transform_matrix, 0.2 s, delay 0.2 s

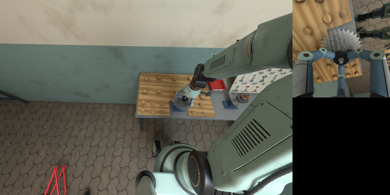R 334 -29 933, 0 1 -100, -69 72 0, 34, tips 0 -25 132, 22 12 132, -21 12 131. Base. Camera 36 213 1507, 46 2 -89, 4 -100 0
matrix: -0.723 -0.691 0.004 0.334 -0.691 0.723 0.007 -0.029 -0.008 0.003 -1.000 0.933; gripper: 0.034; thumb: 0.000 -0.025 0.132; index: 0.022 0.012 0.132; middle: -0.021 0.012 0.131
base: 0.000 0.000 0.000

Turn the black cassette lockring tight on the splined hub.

matrix: -0.992 0.126 0.002 0.334 0.126 0.992 0.004 -0.029 -0.002 0.004 -1.000 0.932; gripper: 0.019; thumb: 0.000 -0.024 0.131; index: 0.019 0.011 0.131; middle: -0.019 0.009 0.130
